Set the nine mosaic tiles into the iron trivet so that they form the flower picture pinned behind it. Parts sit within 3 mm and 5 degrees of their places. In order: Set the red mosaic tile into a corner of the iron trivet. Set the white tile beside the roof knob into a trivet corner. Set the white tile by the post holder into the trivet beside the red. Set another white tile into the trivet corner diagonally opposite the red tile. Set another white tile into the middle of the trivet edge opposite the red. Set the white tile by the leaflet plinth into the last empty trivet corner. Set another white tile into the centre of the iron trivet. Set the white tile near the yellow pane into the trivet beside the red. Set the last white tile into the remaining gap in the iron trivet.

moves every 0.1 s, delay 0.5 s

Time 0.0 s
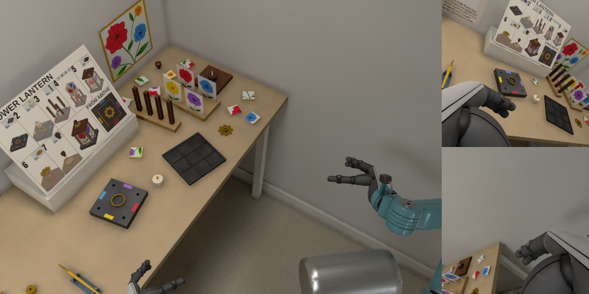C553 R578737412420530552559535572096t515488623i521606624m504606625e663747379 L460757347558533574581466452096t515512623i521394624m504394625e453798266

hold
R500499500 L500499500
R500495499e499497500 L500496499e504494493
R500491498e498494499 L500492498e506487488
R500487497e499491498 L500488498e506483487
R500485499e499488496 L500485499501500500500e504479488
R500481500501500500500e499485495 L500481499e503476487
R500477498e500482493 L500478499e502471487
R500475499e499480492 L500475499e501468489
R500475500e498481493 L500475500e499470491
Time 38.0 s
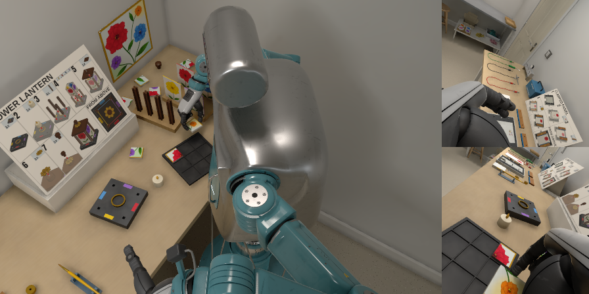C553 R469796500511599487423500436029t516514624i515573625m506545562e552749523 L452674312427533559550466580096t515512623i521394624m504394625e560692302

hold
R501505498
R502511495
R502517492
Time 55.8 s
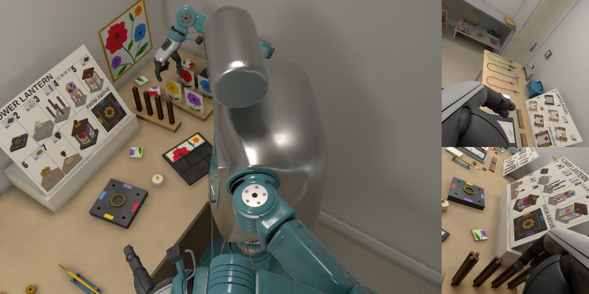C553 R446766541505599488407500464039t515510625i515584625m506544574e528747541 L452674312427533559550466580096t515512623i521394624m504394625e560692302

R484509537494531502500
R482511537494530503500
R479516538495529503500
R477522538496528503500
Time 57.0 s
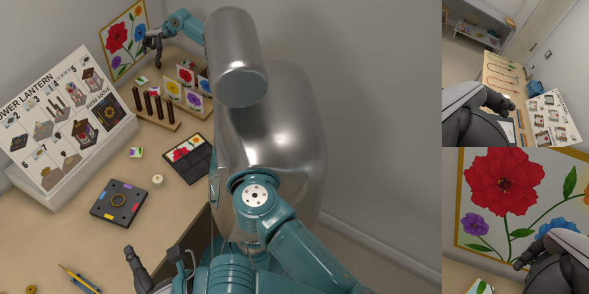C553 R421787584474593472429501571039t515510625i515584625m506544574e510753539 L452674312427533559550466580096t515512623i521394624m504394625e560692302

hold
hold
hold
R496506496
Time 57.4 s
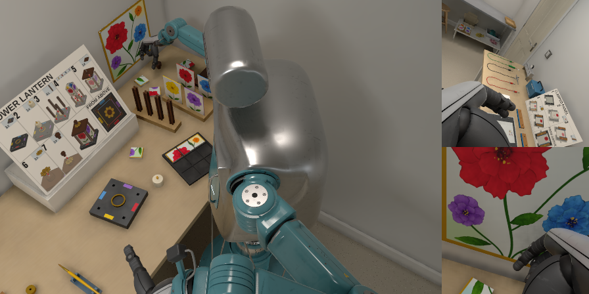C553 R418796586473593473430501571040t515509625i515584625m506544574e505754538 L452674312427533559550466580096t515512623i521394624m504394625e560692302

R491512493
R487518489
R485522487
R485525488
R488525491501501501500
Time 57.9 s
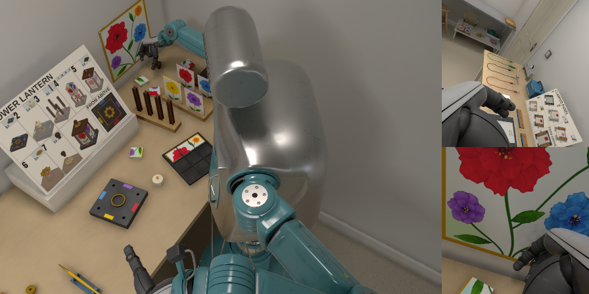C553 R418797586473593474430500571040t515509625i515584625m506544574e505754538 L452674312427533559550466580096t515512623i521394624m504394625e560692302

R493521494
R498516497
R500509500500500500500
R500506500
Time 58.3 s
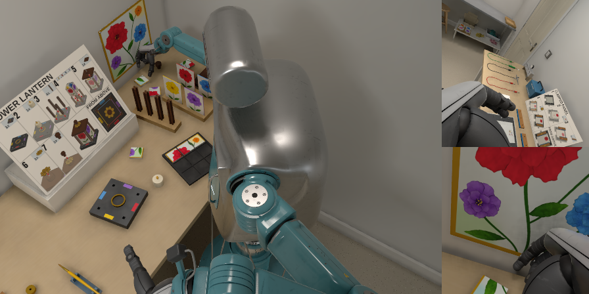C553 R412805581474593473430500571040t515509625i515584625m506544574e500757534 L452674312427533559550466580096t515512623i521394624m504394625e560692302

R500503500
hold
Rt499501500
hold
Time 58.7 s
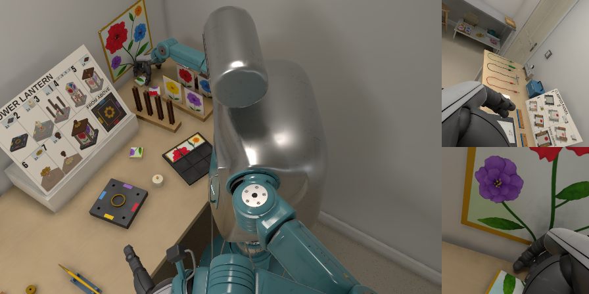C553 R409814579473593474430500572040t515509625i515584625m506544574e497759532 L452674312427533559550466580096t515512623i521394624m504394625e560692302

Rt499502500i500497500
Rt499504500i500495500
R500502500i500495500
R500501500i500495500
Rt499504500i500495500
Rt499504500i500495500
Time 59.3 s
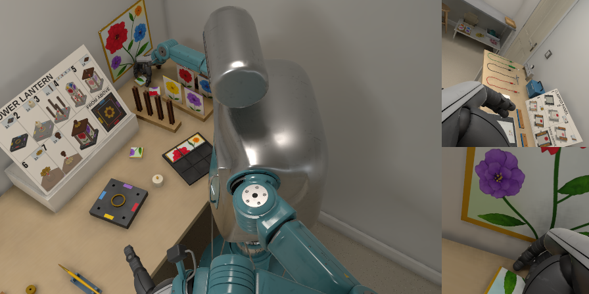C553 R409814579473593474430500572040t516508625i515584625m506544574e497759532 L453674312427533559550466580096t515512623i521394624m504394625e560692302

Rt499504500i500495500
Rt499505500i500495500
Ri500495500
Rt499505500i500499500
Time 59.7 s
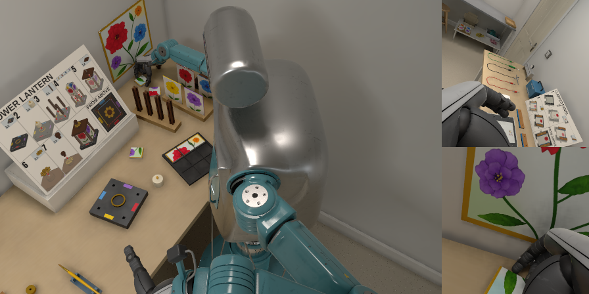C553 R409814579473593474430500572035t516510625i515577625m506544574e497759532 L452674312427533559550466580096t515512623i521394624m504394625e560692302

R500501500t500504499i501496499
R500495499t500508499i501493498m500500497
R500487500t500508499i501491498
R500474500t500509500m500500497
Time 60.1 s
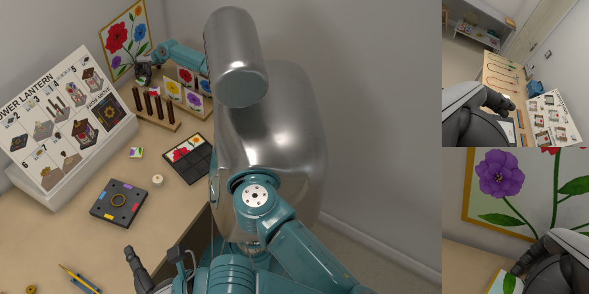C553 R409814579473593474430500572031t515512625i515572626m506544574e497759532 L452674312427533559550466580096t515512623i521394624m504394625e560692302

R500463499500499500500m500500497
R500453495500497500500m500500497
R500448489500494500500m500500497
R501449478500489500500
R501455467499484500500t501508499m500500497
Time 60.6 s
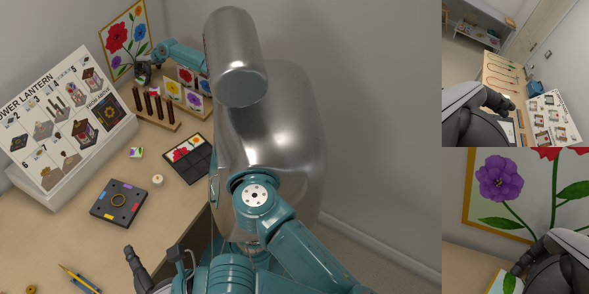C553 R409810579473593474430500572030t515513624i515571625m507544572e499758533 L452674312427533559550466580096t515512623i521394624m504394625e560692302

R502464459499479500500
R502474453499476500500
R502481450499474500500m500500497
R502486448499473499500
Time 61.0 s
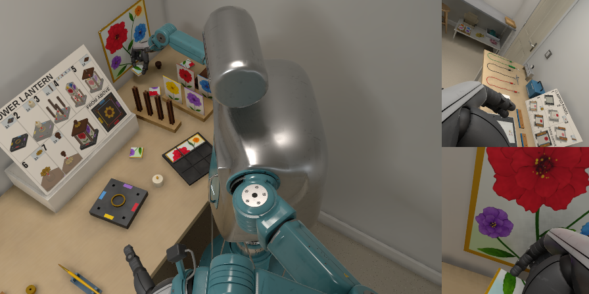C553 R409789576474593473426499567030t515513625i515571625m507544568e503754538 L452674312427533559550466580096t515512623i521394624m504394625e560692302

R501489447500473499500
R501491447499473500500m500501499
R502493446499473500500
R501495446499473500500
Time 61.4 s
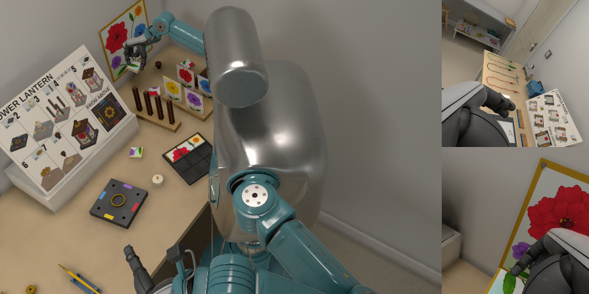C553 R411775557484593467409499541030t515513625i515571625m507544566e506752540 L452674312427533559550466580096t515512623i521394624m504394625e560692302

R501496446499473500500
R501496446499474500500
R501496446499474500500
R502497446499473500500
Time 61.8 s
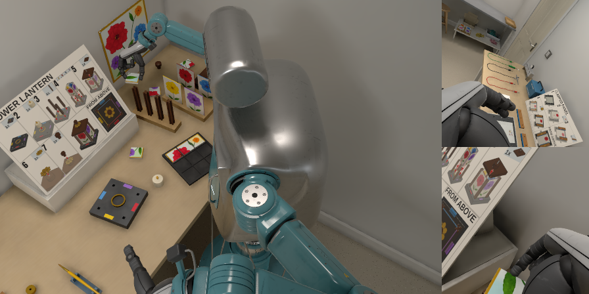C553 R412771534499593463400500503030t515513624i515571625m507544563e503751541 L452674312427533559549466580096t515512623i521394624m504394625e560692302

R502498445499473500500e469504487
R501498445499474500500e466506482
R501498445499474500500
R502499445499474500500
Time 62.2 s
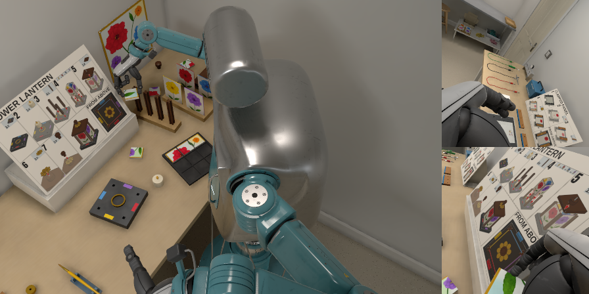C553 R414769511513593466406500465030t515513624i515571625m507545563e495750541 L452674312427533559549466580096t515512623i521394624m504394625e560692302

R502499445499474500500
R502499447500474500500
R502499454500478501500
R502499462499482501500
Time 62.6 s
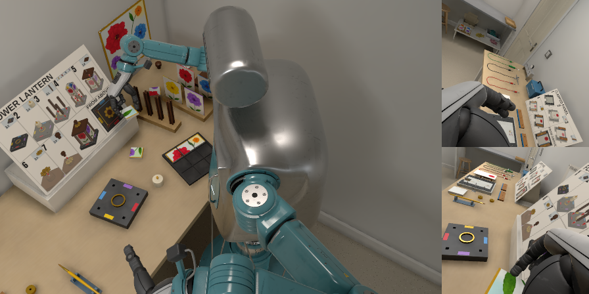C553 R415768488526593473427500431030t515513624i515571625m507545563e481751534 L452674312427533559549466580096t515512623i521394624m504394625e560692302

R502500472499487500500
R501500481500491500500
R500500489500495500500
R500500494
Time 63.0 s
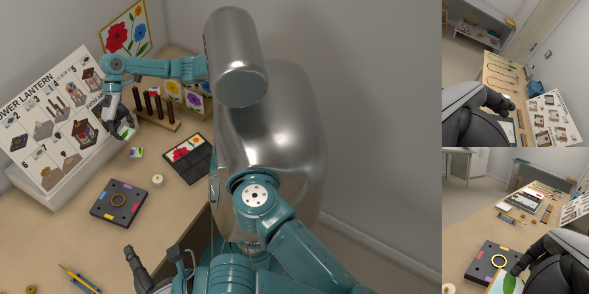C553 R417768465534593485459501409030t515513624i515571625m507545563e466752521 L452674312427533559549466580096t515512623i521394624m504394625e560692302

hold
hold
hold
B499501497
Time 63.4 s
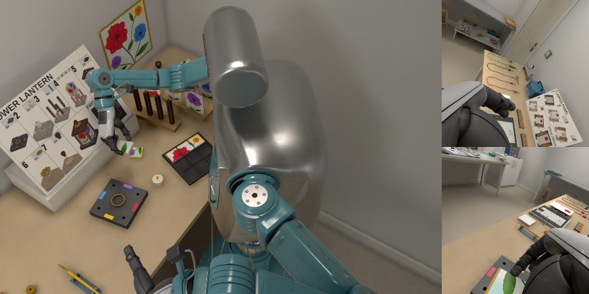C553 R418768454536593492477500403030t515513624i515571625m507545563e460751514 L452674312427533559549466580096t515512623i521394624m504394625e560692302

R500500500500499500500 B495503488
B490506475
B486509462
B482512451
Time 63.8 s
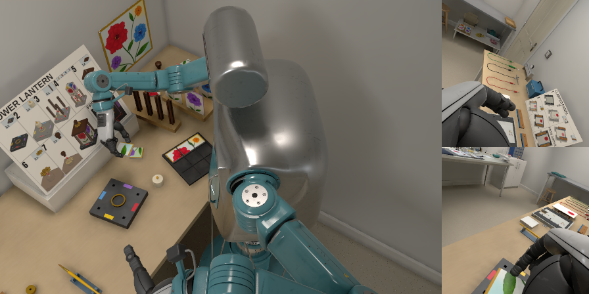C553 R418768453536593491477500403030t515513624i515571625m507545563e460751514 L452674312427533559550466580096t515512623i521394624m504394625e560692302

B478515442
B475517435
B474518430
B473518428
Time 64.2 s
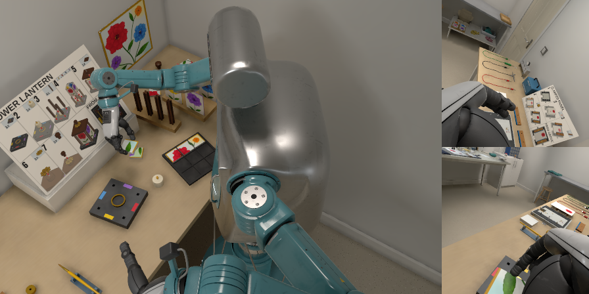C553 R426768460535593488469500405030t515513624i515571625m507545563e470751516 L447674316432533566557466575096t515512623i521394624m504394625e555692298

B473519428
B474518429
B476517434
B478515441
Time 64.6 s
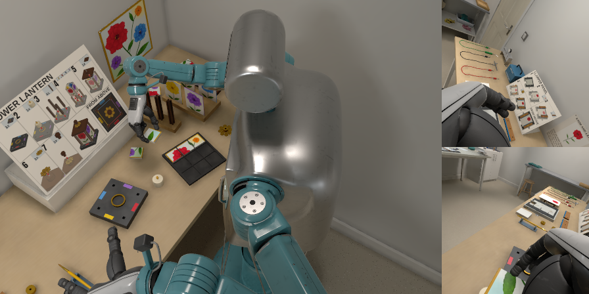C553 R444768471533593482452500412030t515513624i515571625m507545563e500751518 L439674325445533577569466564096t515512623i521394624m504394625e540692287

B481513450
B485510460
B490507472
B495503484
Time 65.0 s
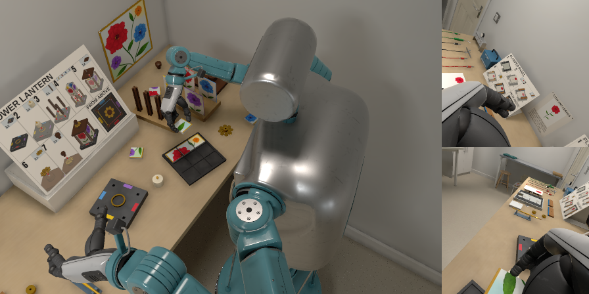C553 R468768479528593476434500425030t515513624i515571625m507545563e533751513 L432674338464533587581466547096t515512623i521394624m504394625e522692279

hold
R500500501t502509499
hold
hold
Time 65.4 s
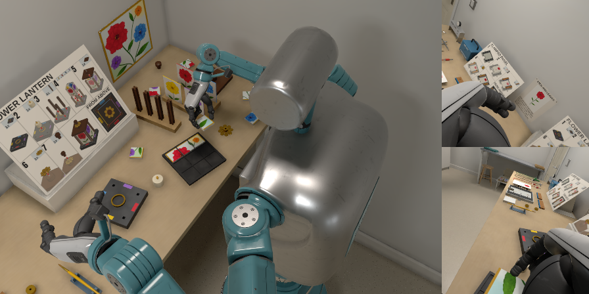C553 R483768481524593472425500434030t515513624i515571625m507545563e552751506 L429674346475533591587466536096t515512623i521394624m504394625e510692276

R500506500
R500513500
R501522500
R501529500500501500500
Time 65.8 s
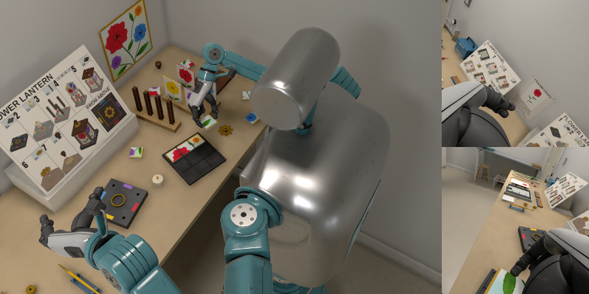C553 R483768482524593472425500434030t517513624i515571625m507545563e553751506 L428674348476533591587466535096t515512623i521394624m504394625e509692276

R501537500
R500542501
R500540501500501500500t499508499
R501533500
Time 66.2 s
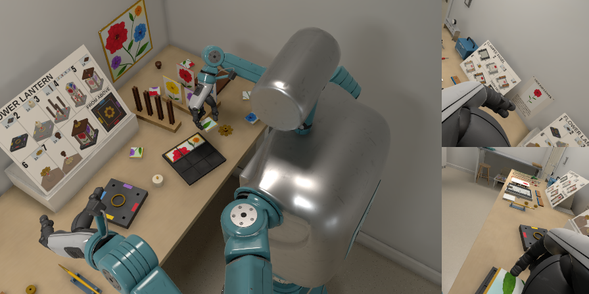C553 R484775482525593472425500434030t517513624i515571625m507545563e554753505 L428674348476533591587466535096t515512623i521394624m504394625e509692276

R501524500
R501516500
R500509500
R500505500
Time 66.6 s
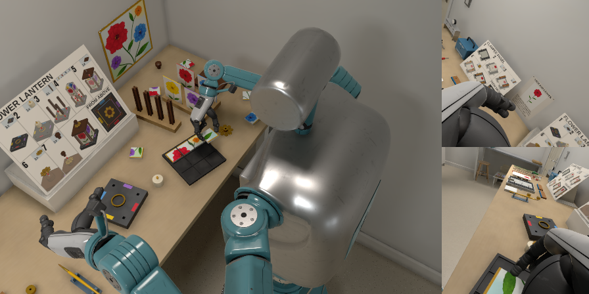C553 R484792482525593471424500435030t516513624i515571625m507545563e557757502 L428674348476533591587466535096t515512623i521394624m504394625e509692276

hold
hold
hold
R502505497
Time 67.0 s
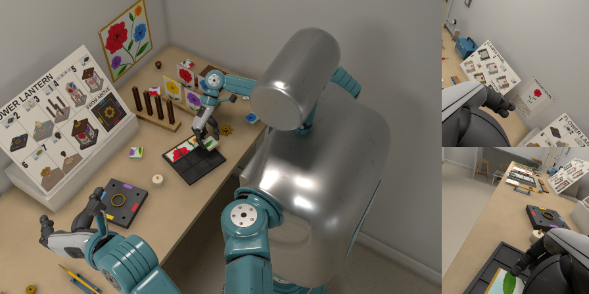C553 R484798482524593471424500435030t516513624i515571625m507545563e558759500 L428674348476533591587466535096t515512623i521394624m504394625e509692276

R504510493
R505515489500501500500
R506518487
R506519489
R503516493
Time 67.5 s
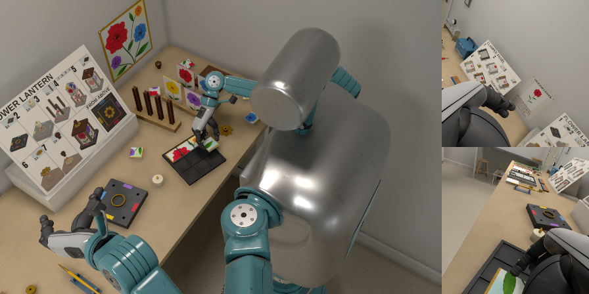C553 R485799482524593471424500435030t516513624i515571625m507545563e558759499 L428674348476533591587466535096t515512623i521394624m504394625e509692276

R501511497
R501507499
R500504500
R500502500
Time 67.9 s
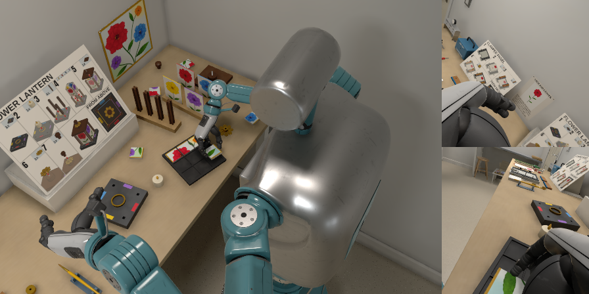C553 R487807477524593471423500436030t516513624i515571625m507545563e562763496 L428674347476533591587466535096t515512623i521394624m504394625e509692276

hold
hold
hold
Rt500504500i500496500
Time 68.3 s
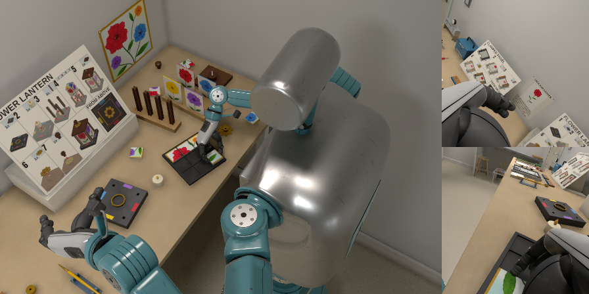C553 R487811476524593471423500436030t516513624i515571625m507545563e562763495 L428674348476533591587466535096t515512623i521394624m504394625e509692276

Rt499500500i500499500
Rt500499500i500501500
Rt500498500i500502500
Rt500498500i500502500
Rt500497500i500503500
Rt500496500i500509500m500499504
